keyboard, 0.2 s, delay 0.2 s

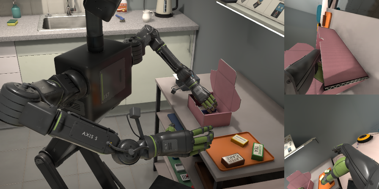R 151 529 742, 49 23 84, 87 -21 -45, 96, tips 15 -12 123, 21 106 124, 4 106 125, -13 107 122, -28 104 102. L 371 873 1416, 61 78 11, -24 5 97, 52, tips 15 -13 124, 21 -80 126, 4 -80 125, -12 -80 122, -28 -83 109. Base. Camera 897, 1 49 87, 100 -2 0

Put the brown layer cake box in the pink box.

L> a2 r30 s3
